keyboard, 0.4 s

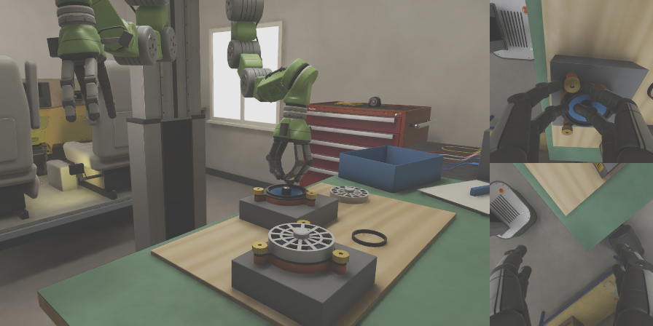R -273 67 658, 13 99 -9, 17 -11 -98, 126, tips 18 -74 147, 18 74 147, -18 74 147, -18 -74 147. L 110 251 903, -11 98 -13, 77 0 -64, 27, tips 18 22 146, 18 -21 146, -18 -11 143, -18 11 143. Base. Camera 351, 0 23 97, 100 -1 0

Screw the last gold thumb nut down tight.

L> d13 r1 s3 q48 thumb 0 -1 0 middle 0 -10 3 ring 0 10 3
